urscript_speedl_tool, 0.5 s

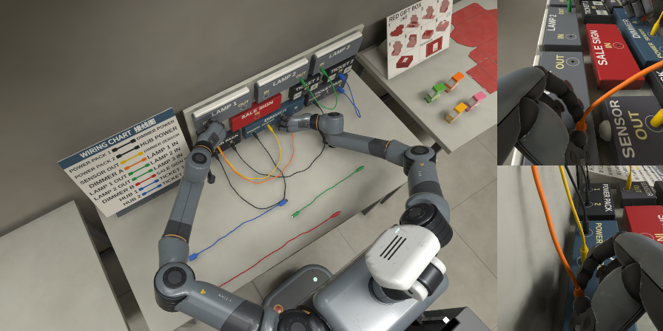R 150 1239 792, -46 61 65, -88 -23 -41, 0, tips 16 33 107, 25 55 109, 6 44 68, -13 40 60. L -135 1024 623, -38 62 69, -76 21 -61, 0, tips 16 -34 107, 25 -56 109, 6 -44 68, -13 -41 59. Base. Camera 1279, 0 90 43, 100 0 0

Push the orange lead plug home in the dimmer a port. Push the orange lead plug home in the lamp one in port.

speedl(in_tool([-0.005, 0.002, -0.001, 0.00, 0.00, 0.00]), a=5) # right
rq_move(254) # right
set_thumb([0.002, 0.001, 0.000]) # right
set_index([0.000, 0.000, 0.000]) # right
set_middle([0.000, 0.002, -0.007]) # right
set_ring([0.000, 0.002, -0.005]) # right
speedl(in_tool([-0.003, -0.001, -0.002, 0.00, 0.00, 0.00]), a=5) # left
rq_move(254) # left
set_thumb([0.000, 0.000, 0.000]) # left
set_index([0.000, 0.000, 0.000]) # left
set_middle([0.000, -0.002, -0.007]) # left
set_ring([0.000, -0.002, -0.004]) # left
set_base([0.000, 0.000, 0.000])
